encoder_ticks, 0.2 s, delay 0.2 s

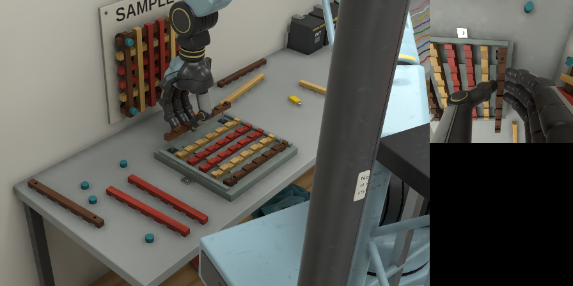R joints 22 43 26 106 -29 35 1, 723 -15 922, 5 3 -100, 93 35 6, 11, tips 0 -19 175, 30 16 178, 0 15 178, -30 15 178. Torso joints 559. Camera -377 513 1676, 73 -40 -56, -47 -88 2
2298,2537,2349,3252,1717,2444,2061,11,0,-19,175,30,16,178,0,15,178,-30,15,178,559

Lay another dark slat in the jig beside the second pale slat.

2294,2536,2344,3257,1710,2432,2063,0,0,-10,172,30,12,177,0,9,176,-30,11,176,559
